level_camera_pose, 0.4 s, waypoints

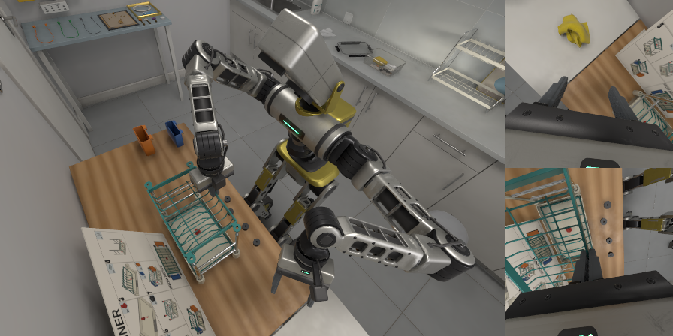R -74 613 369, 0 100 0, 80 0 60, 3. L 135 600 94, -13 91 -40, -95 1 31, 76. Base. Camera 852, 5 79 60, 100 -7 0
R482653342500600500580500560003 L534650274487591460405501531076 B500500500

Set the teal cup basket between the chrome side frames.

R482654342500600500580500560000
